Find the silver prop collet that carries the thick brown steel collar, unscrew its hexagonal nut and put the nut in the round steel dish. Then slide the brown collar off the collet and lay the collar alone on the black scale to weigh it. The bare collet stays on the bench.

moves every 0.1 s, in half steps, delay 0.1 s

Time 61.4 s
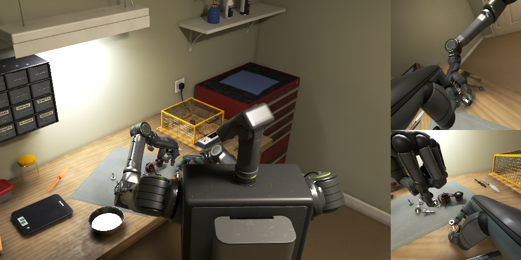C530 R491804650441572462446500584010t518537648i519575649m508553575r488551567l474550561e574753573 L482781644514599506408515463000t525447596i521444648m507448588r488452579l474454571e443764559

hold
Lt500500502i499496501
Lt499502520i497479505
Lt496521545i497461505
Lt494554547i498448501l501500500
Lt495558528i500454496
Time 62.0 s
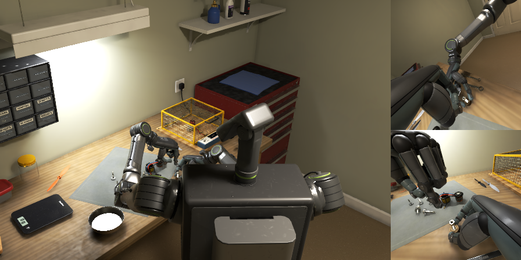C530 R491804650441572462446500584010t518537648i519575649m508553575r488551567l474550561e574753573 L482781644514599505408515463008t523458632i518416653m507448588r488452579l474454571e443764559

Lt497542506i500468494
hold
Lt500506499
Lt500502499
hold
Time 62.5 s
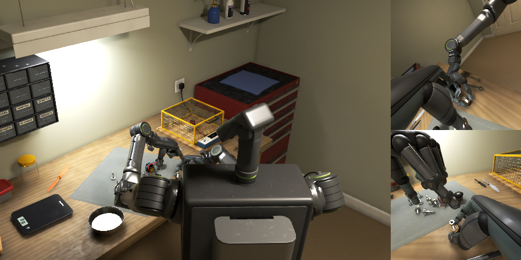C530 R491804650441572462446500584010t518537648i519575649m508553575r488551567l474550561e574753573 L482781644514599505408515463080t518512647i518380649m507448588r488452579l474454571e443764559

hold
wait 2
Lt500493501i500501500
Lt500489501i500505500
Lt500488501i500507500
Lt499489500i499506498
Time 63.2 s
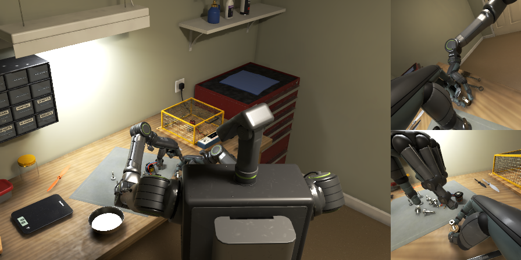C530 R491804650441572462446500584010t518537648i519575649m508553575r488551567l474550561e574753573 L482781644514599505408515463068t519504648i518387651m507448588r488452579l474454571e443764559

Lt499489500
Lt500489500i500505499
Lt500489500i500507500
Lt500489500i500509500
Lt500489500i500510500
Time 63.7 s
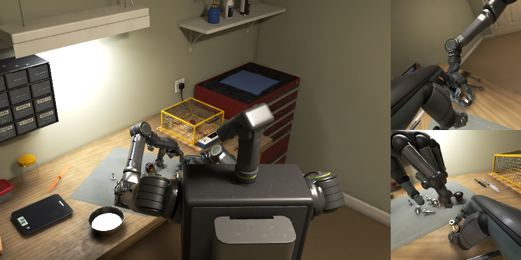C530 R491804650441572462446500584010t518537648i519575649m508553575r488551567l474550561e574753573 L482781644514599505408515463046t518486648i518397649m507448588r488452579l474454571e443764559

Lt500491500i500510500
Lt500491500i500511500
Lt500491500i500511500
Lt500492500i500511500
Lt501500500i500502500
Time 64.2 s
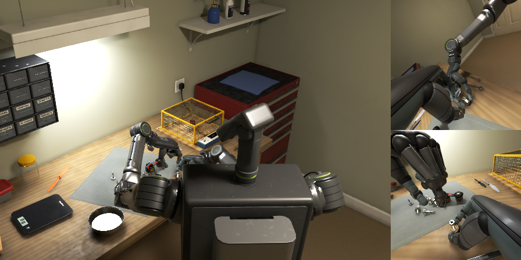C530 R491804650441572462446500584010t518537648i519575649m508553575r488551567l474550561e574753573 L482781644514599505408515463022t518471648i518414649m507449588r488452579l474454571e443764559

Lt501495499i501507499m500500498r500500498l501499498
Lt500499500i500503500m500499500r500500499l501500500
Li500502500
Lt500495499i500506499m500500499r500500499l500500499
Lt500501500i499500500m500500501r500500501l500500501
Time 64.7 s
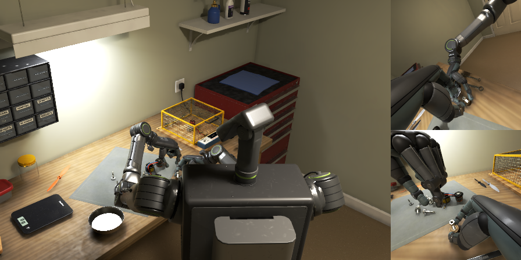C530 R491804650441572462446500584010t518537648i519575649m508553575r488551567l474550561e574753573 L482781644514599505408515463017t518468648i518419649m507448588r488452578l475454570e443764559

Lt500496499i500504499m500501500r500499500l500500501
L504498498500502500500t500503501i500498501m500500502r500500501
L506502500500506503500t500497500i500504500m500499500r500500499l500500499
L509506502499508504500t500492498i501508498m500500497r500500497l501500497
L512508505500512506500t500502500i500499500m500500501r500500501l501500500
Rt501513497 L515510508499514507500i499495501m500500502r500500502
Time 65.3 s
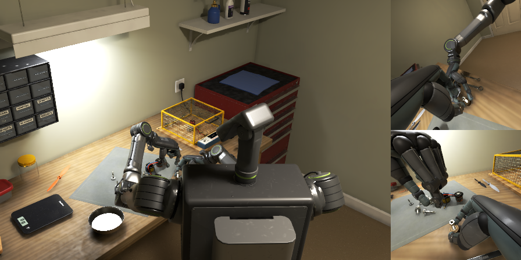C530 R491804650441572462446500584010t518537648i519575649m508553575r488551567l474550561e574753573 L483782644513599505407514465009t518463647i519425648m507448587r488452577l475454569e444764559

L517512508499516507500l500500502
L517514508498518509500
L519516509498520509500
L520518510499522510500
L522520509499524510500
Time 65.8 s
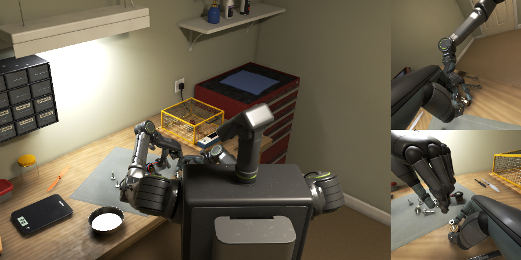C530 R491804650441572462446500584010t518537648i519575649m508553575r488551567l474550561e574753573 L485784646509600503404509475016t518468648i518421649m508448589r488452579l475454571e449761564

L522520509499524510500
L522518509499522510500
L522518509499520510500
L517512508498518509500
L514510505499514507500
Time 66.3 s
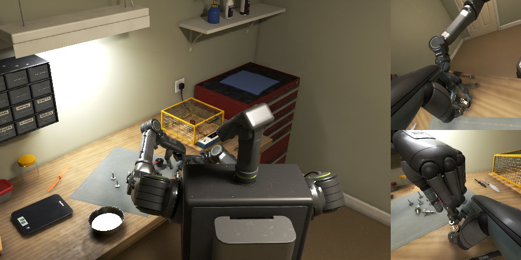C530 R491804650441572462446500584010t518537648i519575649m508553575r488551567l474550561e574753573 L488788648504600501401504488016t518469648i518421649m508448589r488452579l475454571e455756569

hold
hold
hold
hold
L501508499500490500500t500498500i500502500
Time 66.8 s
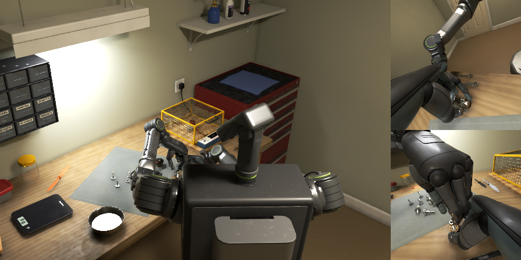C530 R491804650441572462446500584010t518537648i519575649m508553575r488551567l474550561e574753573 L490790649500600500400500495016t518469648i518421649m508448589r488452579l475454571e458754571

L501520499500478500500t500499500i500501500
L501530499500470500500t500496500i500505499m500500499r500500499l500500499
L501532496500466500500t499500500i500502500r500500499l501500500
L503526497500472500500i499500500r499500500
L503520497500478500500t500496499i500504499r500500499l500500499
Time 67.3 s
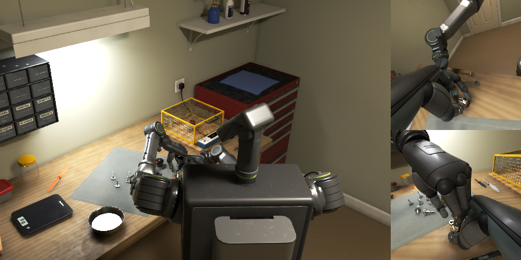C530 R491804650441572462446500584010t518537648i519575649m508553575r488551567l474550561e574753573 L490794649500600500401500483012t518466648i518424649m508448588r488452578l475454570e458758568

Lt500499500i500501500m500500501r500500501l500500501
L501506499
Lt501496499i501504499m500500499r500500499l500500499
Lt500500501i499500500m499500500r500499500l501500500
Lt500499500i500501500r500499500
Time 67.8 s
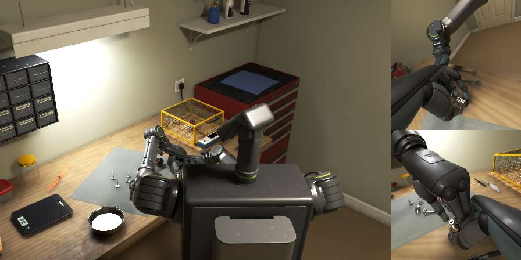C530 R491805650441571462446501584010t518537648i519575649m508553575r488551567l474550561e574752573 L490796649500600500403500474009t518464647i518426649m508448588r488452579l475454571e457762565

Lt500495499i500505499m500500498r500500498l500500499
Lt500499500i500500501m500500501r500500501l500499500
Lt500498501i500502501m500500501r500500501l500500501
Lt500499501i500497501l500500501
Lt500496500
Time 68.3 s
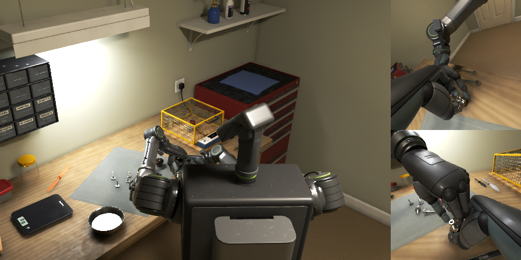C530 R491805650441571462446501584010t518537648i519575649m508553575r488551567l474550561e574752573 L490797649500600501403500474006t518461647i518427649m507449588r488452578l475453570e457762565

Lt500495500
Lt500495500
Lt500499499i500503499
Lt500496498i500507498m500500497r500500498l501500498
Lt500495498i500507498m500500496r500500496l501499497
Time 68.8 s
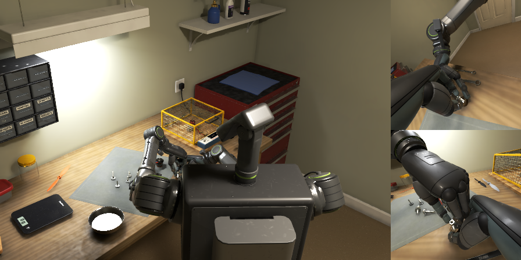C530 R491804650441571462446501584010t518537648i519575649m508553575r488551567l474550561e574752573 L490797649500600500404500474002t518457648i519427649m507448589r488452579l474453571e457762565

Lm500500496
Li501504499m500500496r500500496l501499497
Lt500497499i500502499m500500496r500500497l500500497
L503498497500496500500i500502500m500500496r500499497l500500497
L503498497500478500500m500500497r500499498
